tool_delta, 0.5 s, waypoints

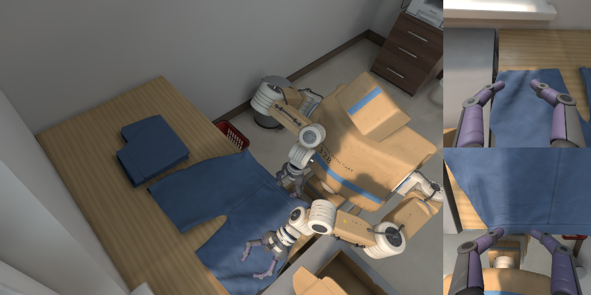R 296 1046 587, 0 100 0, -62 0 78, 45, tips 0 -31 146, 0 31 147. L 140 1027 290, -61 71 -36, -60 -10 80, 44, tips 0 31 146, 0 -30 147. Base. Camera 1157, 4 80 60, 100 -4 0

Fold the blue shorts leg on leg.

R499503500500500500501t500500500i500500500 L500503498500500500501t500500500i500500500 B514535502
